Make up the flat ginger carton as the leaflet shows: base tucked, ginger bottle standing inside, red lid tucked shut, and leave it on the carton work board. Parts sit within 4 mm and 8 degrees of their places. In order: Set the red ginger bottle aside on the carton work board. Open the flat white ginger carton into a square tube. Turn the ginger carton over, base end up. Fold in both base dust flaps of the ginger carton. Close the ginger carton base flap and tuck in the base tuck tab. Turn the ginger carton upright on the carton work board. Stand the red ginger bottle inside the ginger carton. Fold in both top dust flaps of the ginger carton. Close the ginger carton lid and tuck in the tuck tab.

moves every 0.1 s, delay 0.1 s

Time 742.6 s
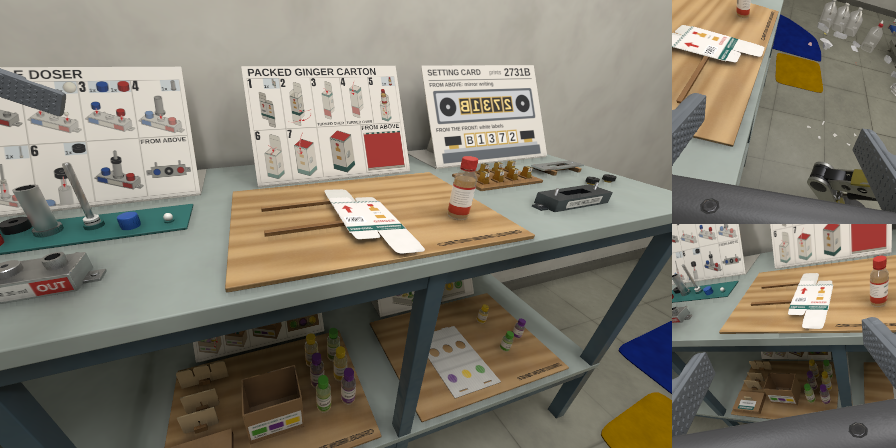C529 R566506282444527578582505557110e625558245 L445508304586544527531498405110e373539251 E502529

hold
R500498500 L500498500
R500494500e500495500 L500494500e500495500
R500490500e499490501 L500490500e500488498
R500485500e499485501 L500485500e499483498
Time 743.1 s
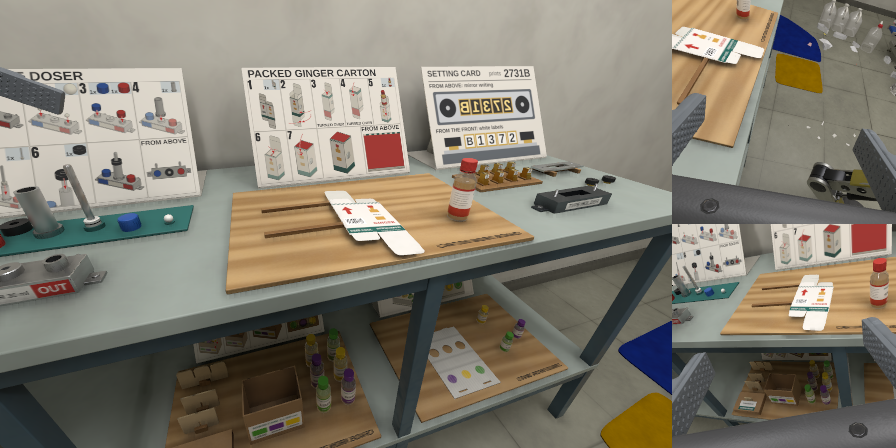C529 R566506282444527578582505557110e625558244 L445508304586544527531498405110e373540251 E502529

R500480500e500480500 L500480500e500480501
R500476500e502475498 L500475500e501478504
R500475500e503474497 L500475500e502480507
R500478500e502477498 L500478500e502482505
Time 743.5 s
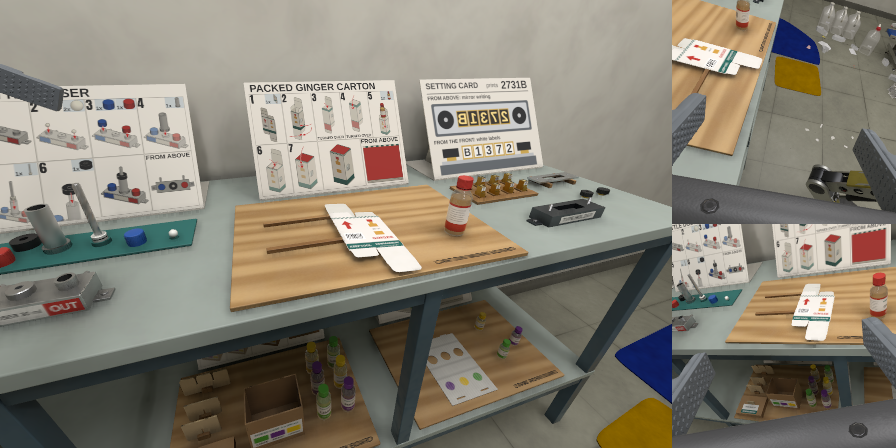C529 R566505282444527578582505557110e625558244 L445506304586544527531499405110e373540252 E502529

R500482500e500482500 L500482500e500482501
R500483500e499484500 L500483500e500483499
R500481500e499482501 L500481500e500480498
R500478500e500478500 L500478500e500478500
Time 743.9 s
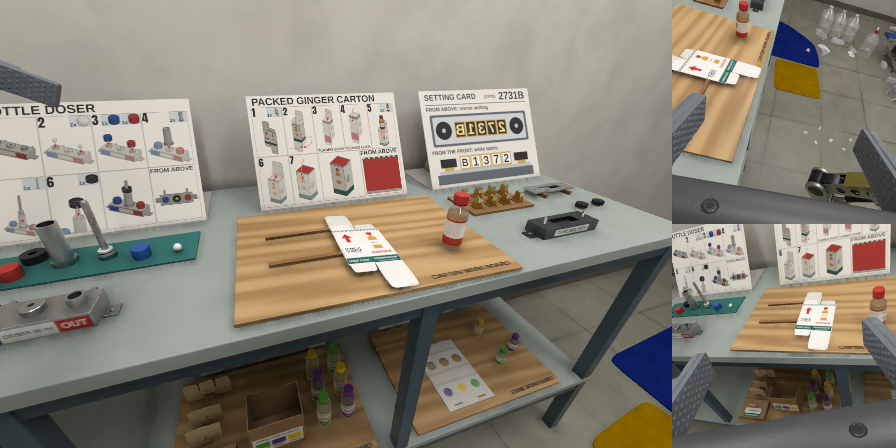C529 R566505282444527578582505557110e626557244 L445506304586544527531499405110e374540253 E502529

R500479500e500479500 L500479500e500479499
R500480500e500480501 L500480500e500479499
R500481500e500481501 L500481500e500481499
R500481500e500481499 L500481500e500482502
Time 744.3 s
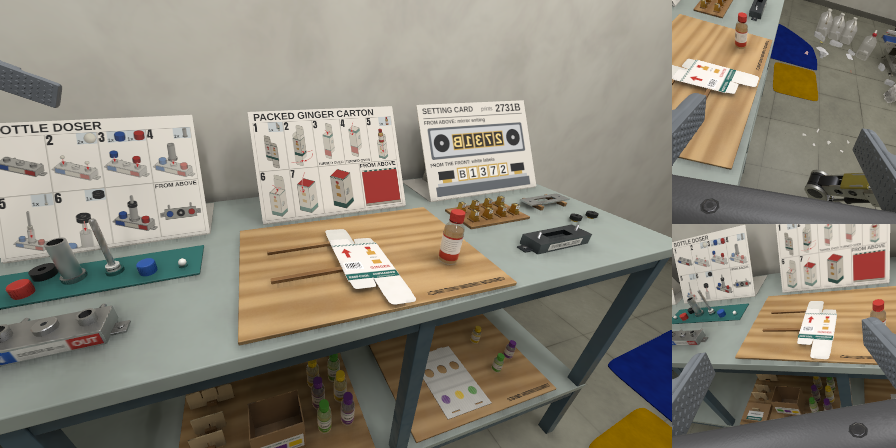C529 R566504282444527578582505557110e626556244 L445506304586544527531498405110e373539253 E502529

R500480500e500480499 L500480500e500480501
R500480500e500480500 L500480500e500479499
R500481500e500481501 L500481500e500480499
R500482500e500482500 L500482501e500482500
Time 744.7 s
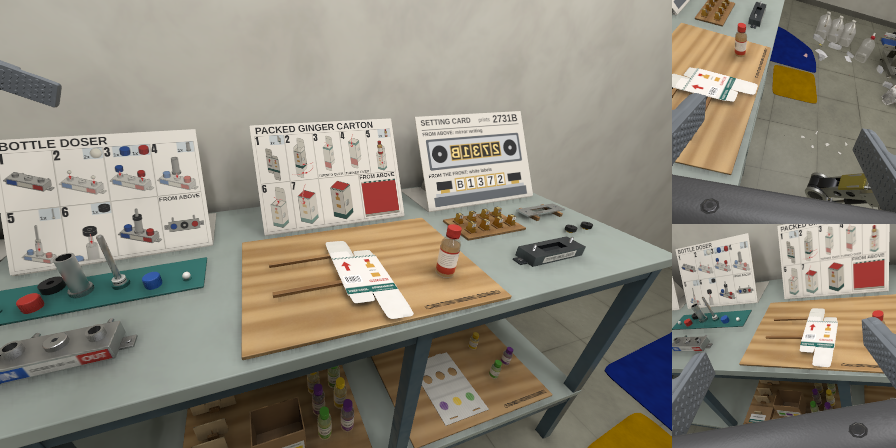C529 R566504282444527578582505557110e626556244 L445506304586544527531498405110e374539253 E502529

R500482500e499483500 L500482501e500482500
R500480500e499481501 L500480500e500480499
R500480500e499480501 L500480499e499478498
R500482500e499482502 L500482500e499479496
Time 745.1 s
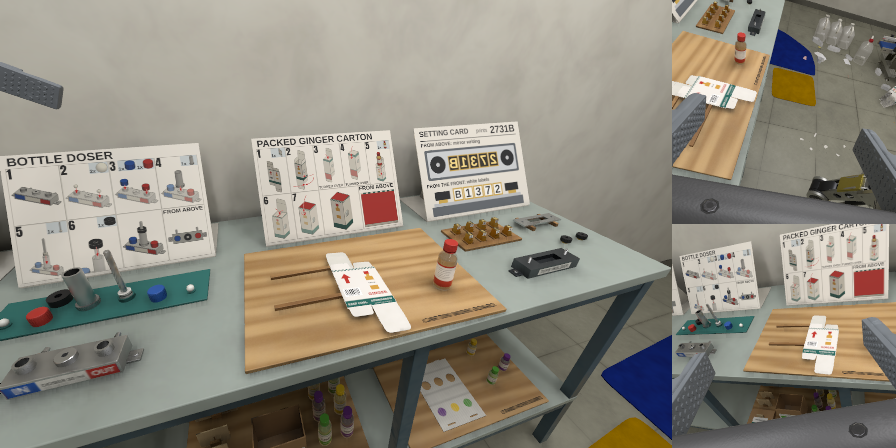C529 R567505282444527578582505557110e625557244 L445506304586544527531498405110e374541253 E502529

R500486500e497487503 L500486500e498480493
R500491500e498492503 L500491500e499486495
L500496500e499496497
Le500499500
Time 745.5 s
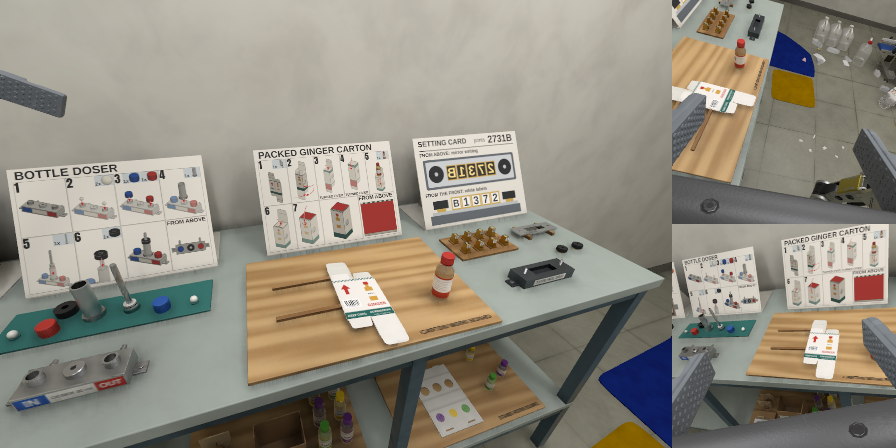C529 R566506282444527578582505557110e625558245 L445508305585544527531498405110e373539251 E502529

hold
hold
hold
B500500498
B500500493
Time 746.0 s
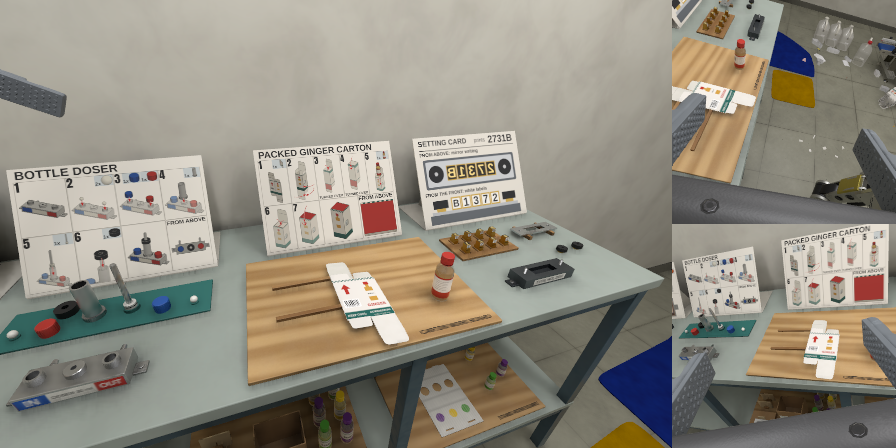C529 R567506282444527578582505557110e625558245 L445508304586544527531498405110e373539251 E502529

B500500487
B499500479
B499500472
L501500500 B499500465
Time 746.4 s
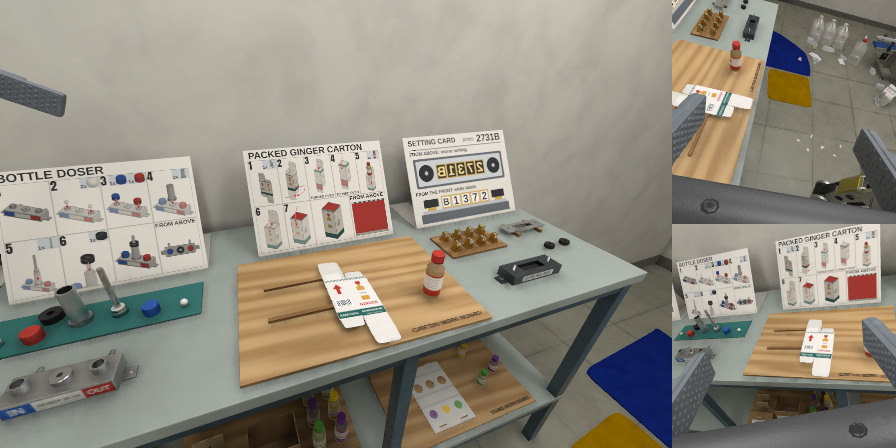C529 R567506282444527578582505557110e625558245 L445508304586544527531498405110e373539250 E502529

B499500458
B498500452
B498500447
B498500442
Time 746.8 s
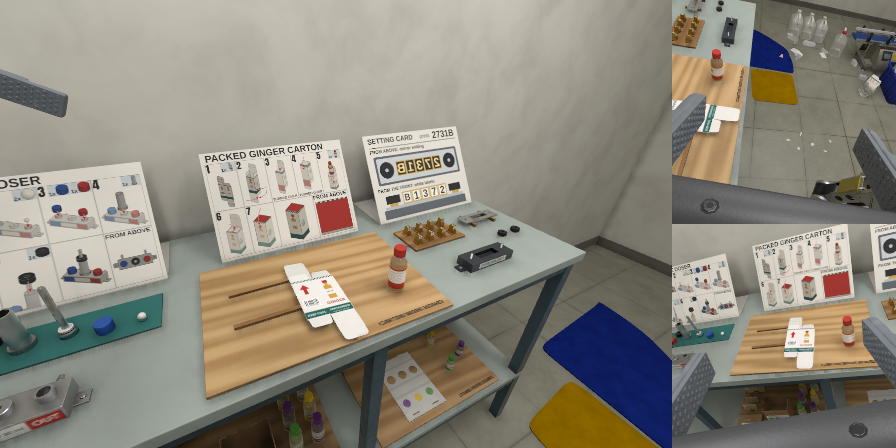C529 R567506282444527578582505557110e625558242 L445508305586544527531498405110e374539253 E502529

R500500499 B498500436
B498500432
L501499500 B498500428
B498501425
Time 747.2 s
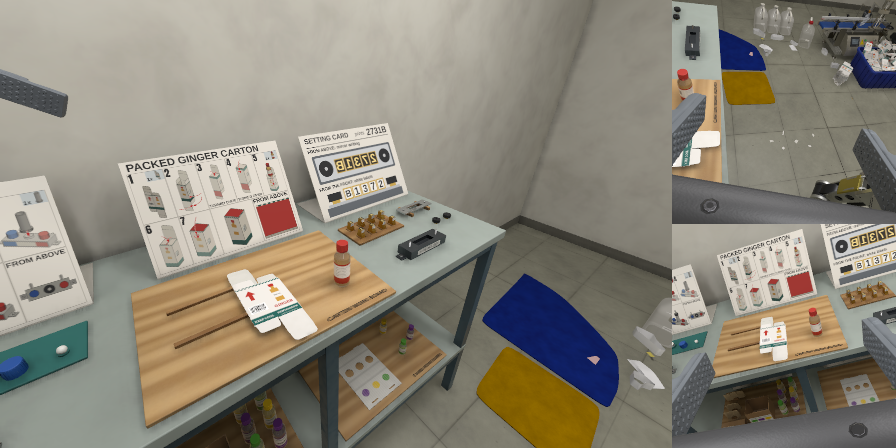C529 R567506281444527578582505557110e625558241 L445508305586544527531498405110e374539254 E502529

B498501422
B498500420
R501500500 B498500419
B498500419
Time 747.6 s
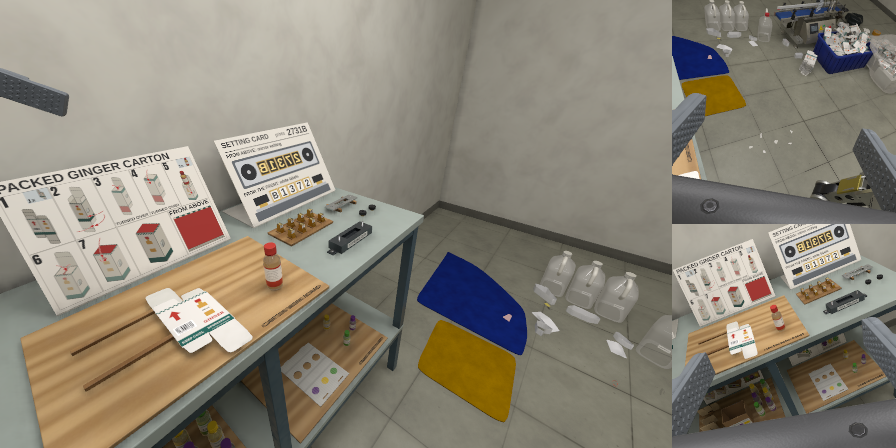C529 R567506281444527578582505557110e625558245 L445508305586544527531498405110e373539251 E502529

B497500418
B497500418
B498500420
B498500422
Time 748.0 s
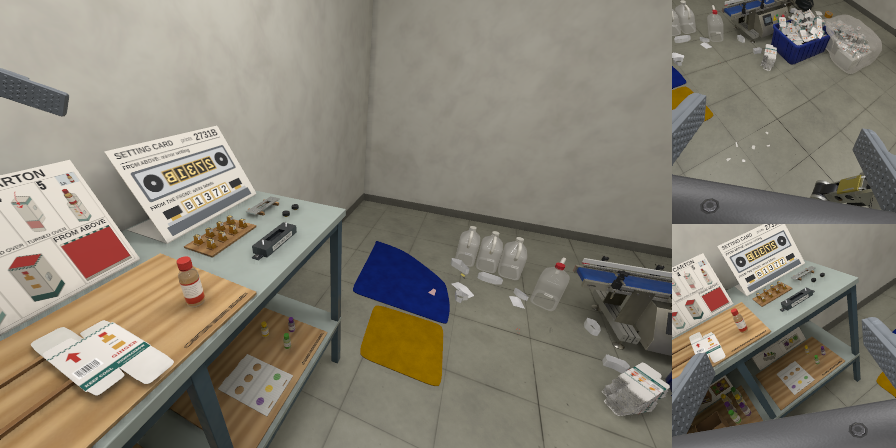C529 R567506281444527578582505557110e625558241 L445508305586544527531498405110e374539255 E502529

B498500424
B498500427
B498500431
B498500435
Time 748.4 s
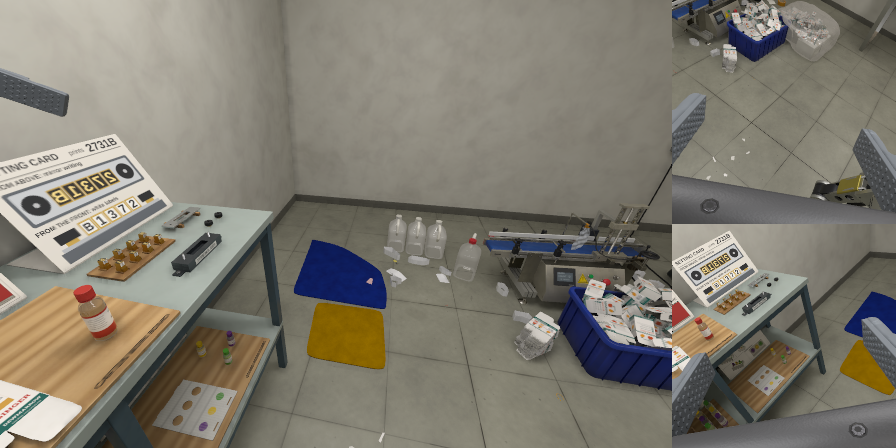C529 R567506281444527578582505557110e624558245 L445508305586544527531498405110e373539251 E502529

B498500439
B498500444
B498501450
B499501457
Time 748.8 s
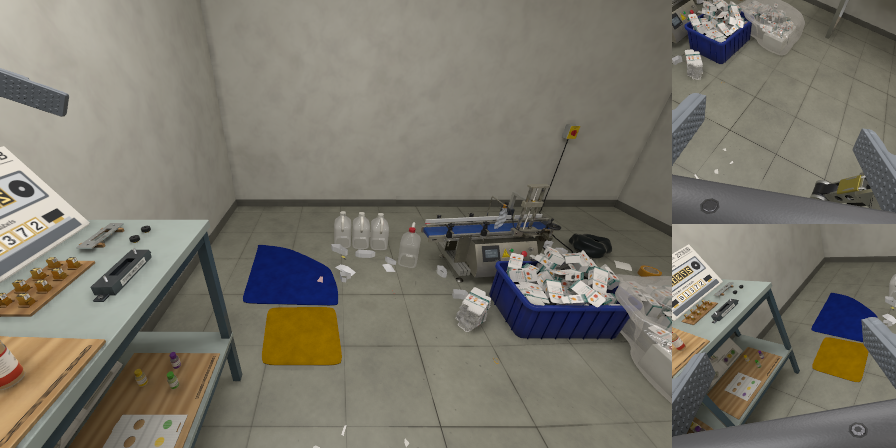C529 R567506281444527578582505557110e625558243 L445508305586544527531498405110e373539253 E502529

R499499501 B499500463
R499500501 L499500500 B499499470
R500500500 B499500476
B500500483
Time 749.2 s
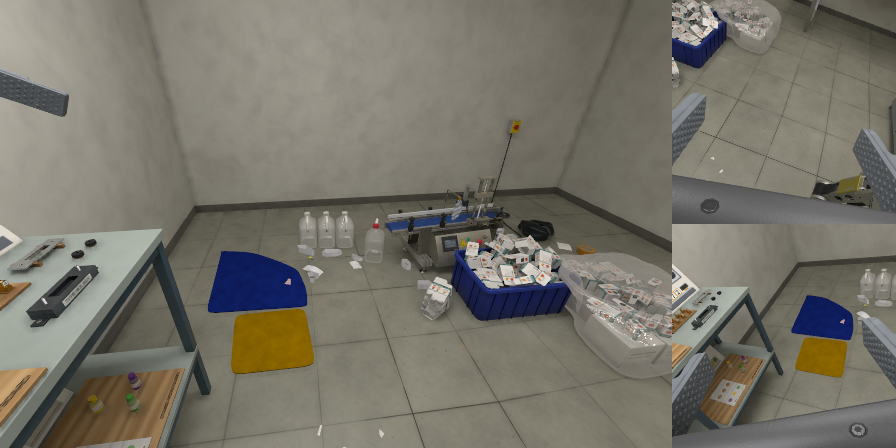C529 R567506282444527578582505557110e625558245 L445508305586544527531498405110e373539251 E502529

B500500491
R499500501 L499500500
B501500505
B503500512
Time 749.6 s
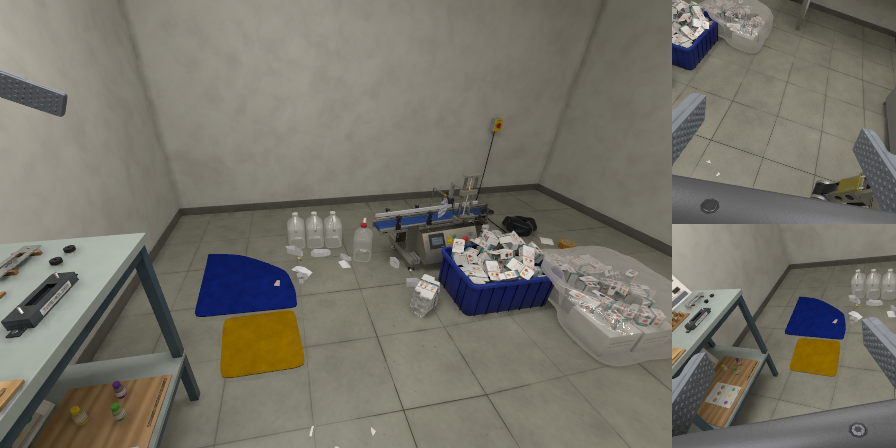C529 R566506282444527578582505557110e624558245 L445508304586544527531498405110e373539250 E502529

B504500519
B506500525
R500500500 B507500531
B509501537
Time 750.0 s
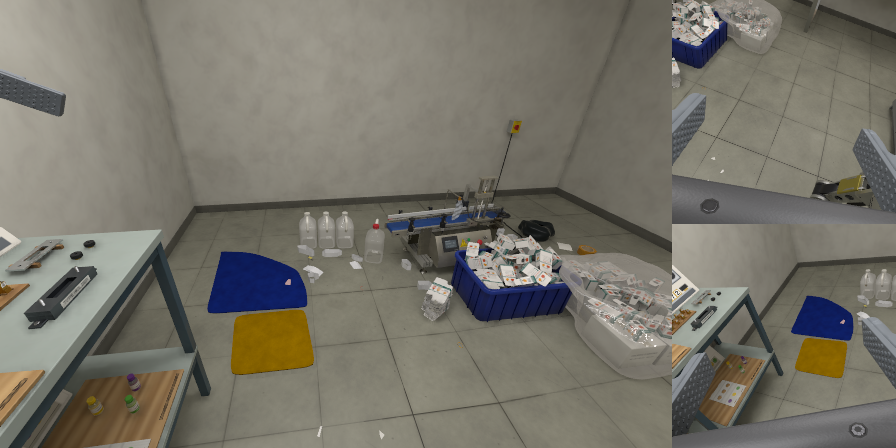C529 R566506282444527578582505557110e624558247 L444508304586544527531499405110e372539249 E502529

B510501543
L499501500 B511500549
B512500555
R500500500 B514501560
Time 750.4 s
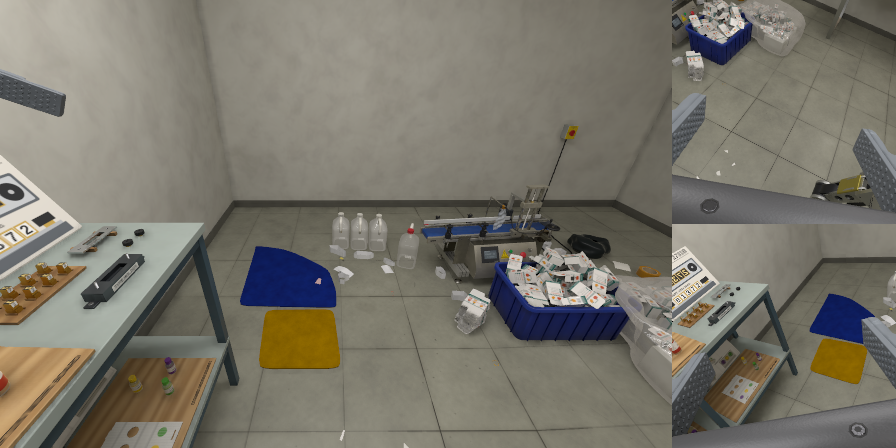C529 R566506282444527578582505557110e624558249 L444508304586544527531498405110e372539248 E502529

L499500500 B515501564
B515501567
B516501571
B517501575
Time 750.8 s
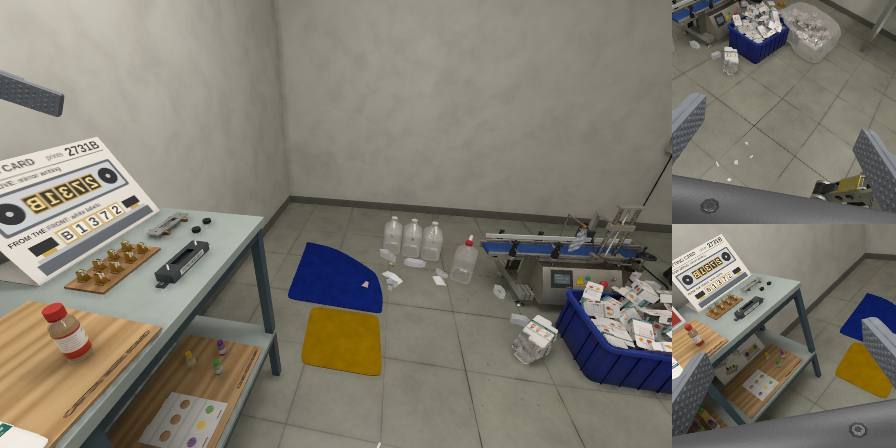C529 R566506282444527578582505557110e624558250 L444508304586544527531499405110e372539247 E502529

B518501578
B518502579
B518502581
B519501582
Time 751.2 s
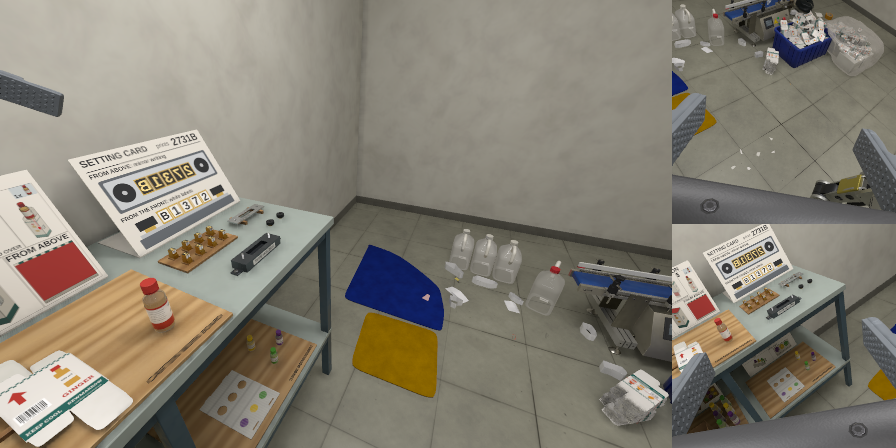C529 R566506282444527578582505557110e624558245 L444508304586544527531499405110e373539250 E502529

B519501582
R500500501 B519501582
B519502582
B518502581
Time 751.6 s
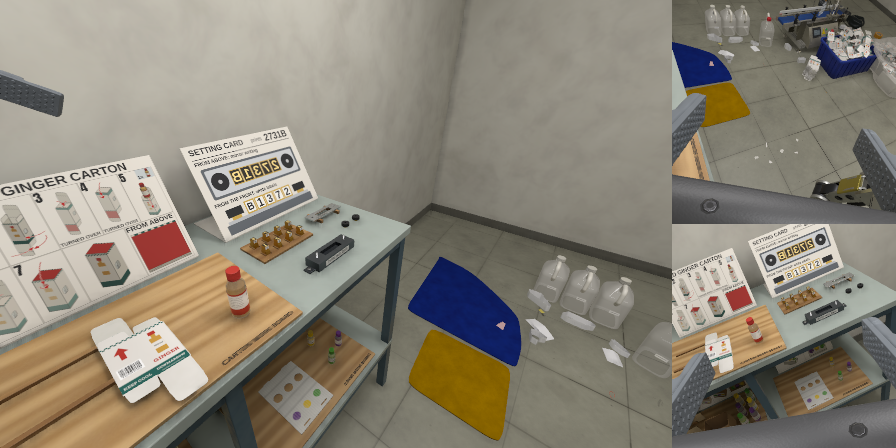C529 R566506282444527578582505557110e624558245 L444508304586544527531499405110e373539250 E502529

B518501579
B517501577
B517501574
B516501571
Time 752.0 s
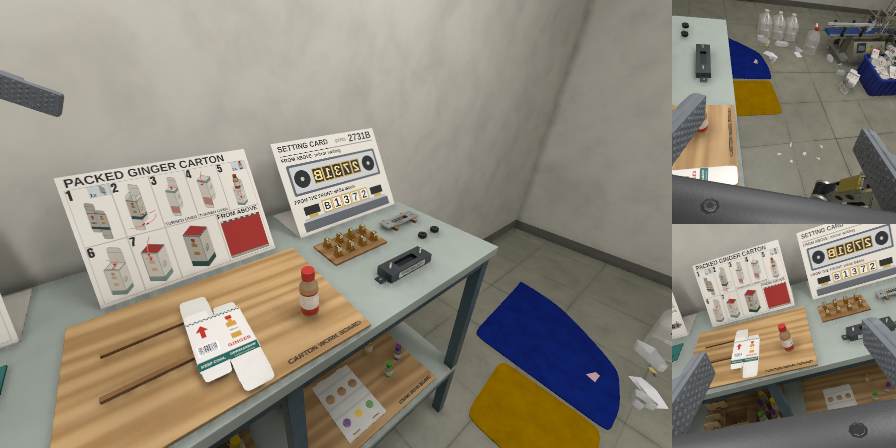C529 R566506282444527578582505557110e624558249 L444508304586544527531499405110e372539247 E502529

R500500499 B515501567
B514501562
B514501558
B513500553
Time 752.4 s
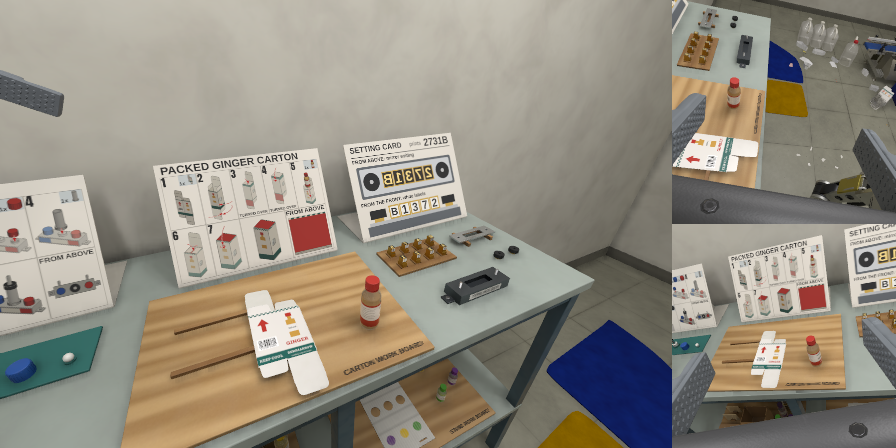C529 R566506282444527578582505557110e624558249 L444508304586544527531499405110e372539248 E502529

B511500548
B509501542
L501500499 B508501536
B507500529
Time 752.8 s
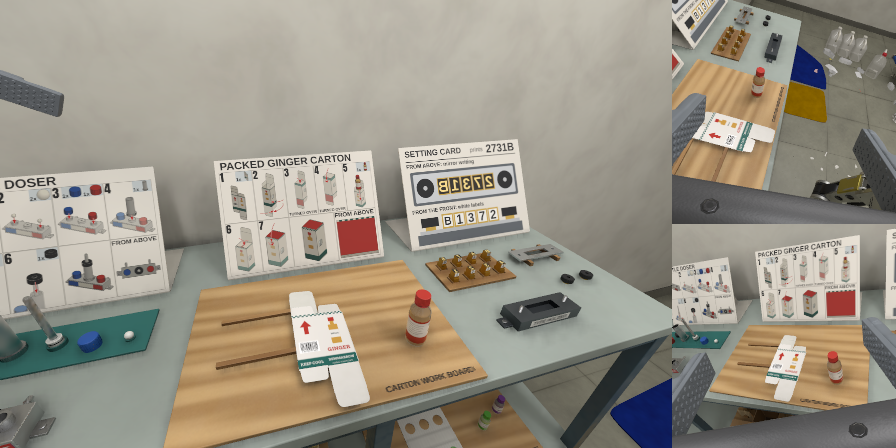C529 R566506282444527578582505557110e624558245 L444508304586544527531499405110e373539250 E502529

R501500500 B505500523
B504500517
L500500500 B502500510
hold
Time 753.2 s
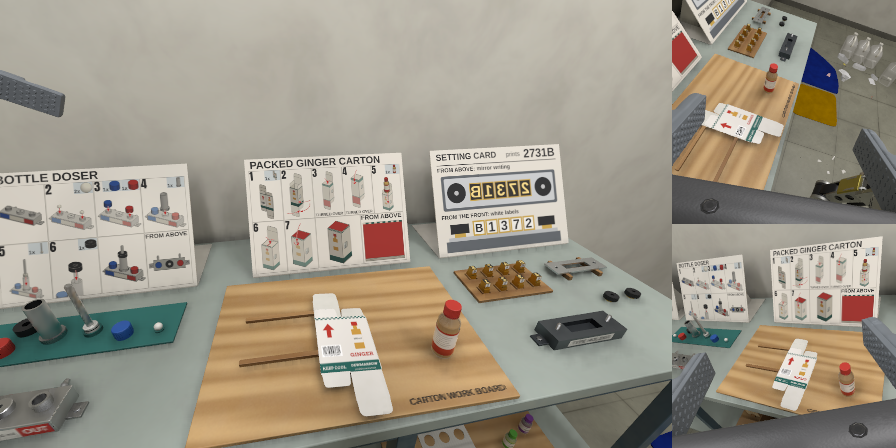C529 R566506282444527578582505557110e625558245 L444508304586544527531499405110e373539250 E502529

R501500499
hold
hold
hold
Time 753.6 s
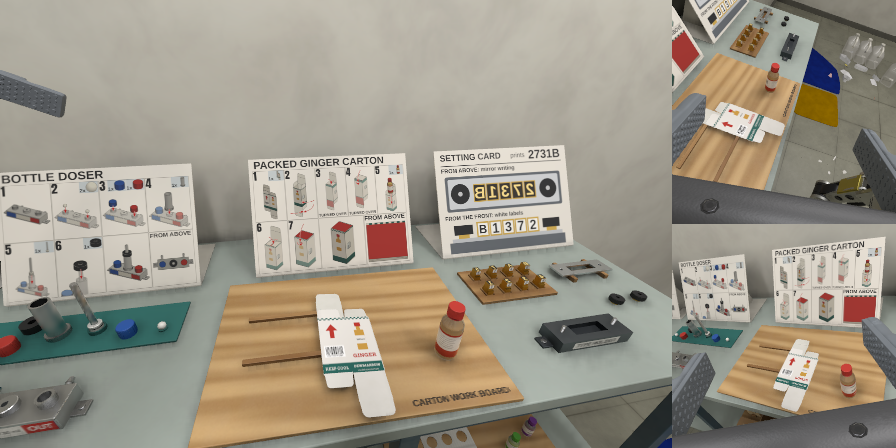C529 R566506282444527578582505557110e625558245 L445508304586544527531498405110e373539250 E502529

E495510
E483534
E469562
E461579
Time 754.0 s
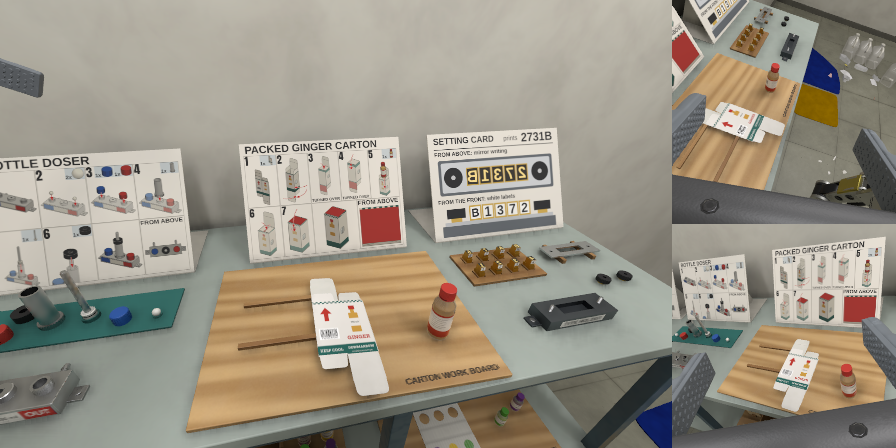C533 R564504285441527576580505560110e624556251 L441506303584544530535499406110e372537246 E500533

E464574
E476549
hold
hold
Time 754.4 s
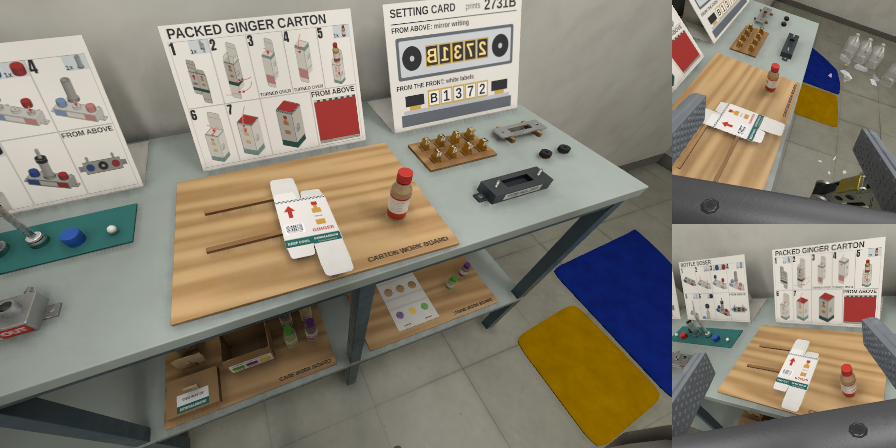C550 R555498297431527567570505571110e619550271 L431500297579544542548498412110e371531230 E492550

hold
hold
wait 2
R496512518497500496495 L506521510499501502495
R491524537494500493489 L513541520499502504490
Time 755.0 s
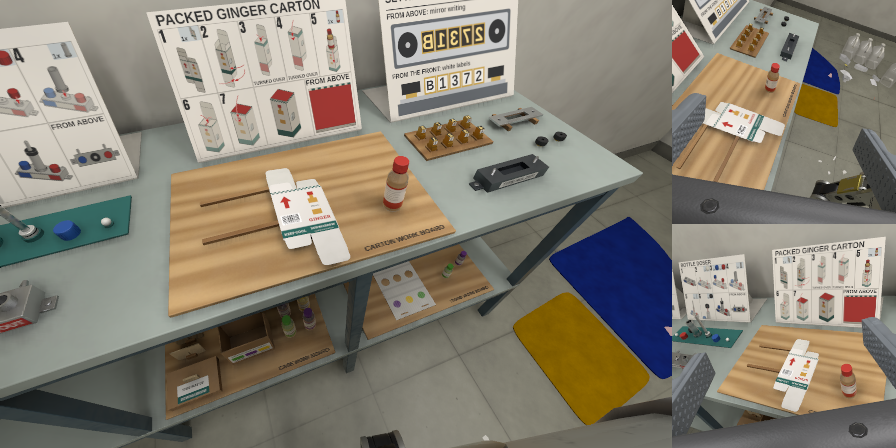C551 R555498297430527566570505572110e619550272 L431500296579544543548498412110e371530230 E491551

R490529544493500492500 L515549525498503504500
R491529543493500492495 L515548524498503504494
R491529542494500492500 L515547523499503505500
R490529541494500492494 L514547523498503505495
